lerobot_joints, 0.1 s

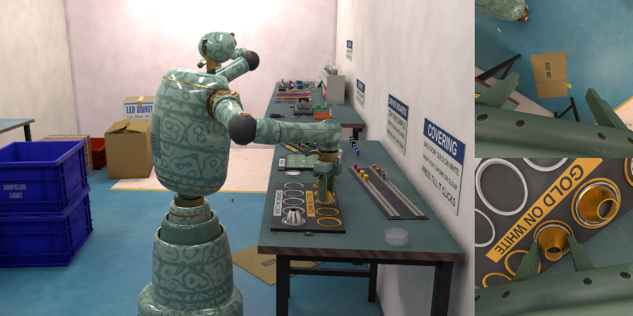R joints 115 105 -109 109 -127 101 -151, 337 -557 40, -1 0 -100, 83 56 -1, 44. L joints 126 1 73 109 22 120 24, 289 543 272, 0 0 -100, 0 100 0, 110. Torso joints 228. Base. Camera -404 -1831 564, 31 91 -26, 94 -33 -2
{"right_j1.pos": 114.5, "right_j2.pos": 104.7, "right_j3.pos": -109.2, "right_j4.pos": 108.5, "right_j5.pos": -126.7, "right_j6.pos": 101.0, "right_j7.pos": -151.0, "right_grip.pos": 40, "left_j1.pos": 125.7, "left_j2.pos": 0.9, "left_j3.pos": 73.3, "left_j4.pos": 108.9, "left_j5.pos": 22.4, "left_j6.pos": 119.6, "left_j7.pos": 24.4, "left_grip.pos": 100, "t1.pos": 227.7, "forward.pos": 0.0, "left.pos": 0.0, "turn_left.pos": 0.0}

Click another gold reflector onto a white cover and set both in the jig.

{"right_j1.pos": 114.3, "right_j2.pos": 104.5, "right_j3.pos": -110.1, "right_j4.pos": 108.3, "right_j5.pos": -126.3, "right_j6.pos": 99.4, "right_j7.pos": -150.2, "right_grip.pos": 33, "left_j1.pos": 125.6, "left_j2.pos": 1.0, "left_j3.pos": 73.3, "left_j4.pos": 108.9, "left_j5.pos": 22.5, "left_j6.pos": 119.6, "left_j7.pos": 24.4, "left_grip.pos": 100, "t1.pos": 227.7, "forward.pos": 0.0, "left.pos": 0.1, "turn_left.pos": 0.0}
